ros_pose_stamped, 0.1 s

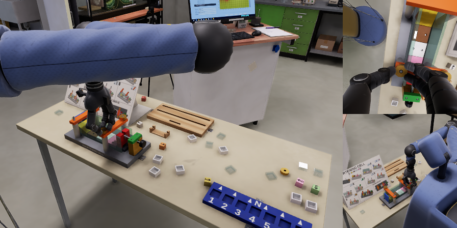R 503 -239 136, 3 -1 -100, 100 6 3, 19, tips 0 -21 175, 15 20 177, -15 21 177. Base. Camera -103 -865 727, 75 40 -53, 48 -88 2
pose: {position: {x: 0.5027, y: -0.2389, z: 0.1356}, orientation: {x: 0.684, y: 0.730, z: 0.007, w: 0.012}}
gripper: {position: 0.0185}
thumb: {thumb_x: 0.0000, thumb_y: -0.0208, thumb_z: 0.1753}
index: {index_x: 0.0152, index_y: 0.0196, index_z: 0.1770}
middle: {middle_x: -0.0152, middle_y: 0.0209, middle_z: 0.1773}
base: {forward: 0.0000, left: 0.0000, turn_left: 0.000}

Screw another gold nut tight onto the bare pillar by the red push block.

pose: {position: {x: 0.5031, y: -0.2393, z: 0.1353}, orientation: {x: 0.681, y: 0.733, z: 0.007, w: 0.011}}
gripper: {position: 0.0038}
thumb: {thumb_x: 0.0000, thumb_y: -0.0158, thumb_z: 0.1733}
index: {index_x: 0.0152, index_y: 0.0156, index_z: 0.1760}
middle: {middle_x: -0.0152, middle_y: 0.0169, middle_z: 0.1763}
base: {forward: 0.0000, left: -0.0001, turn_left: 0.000}
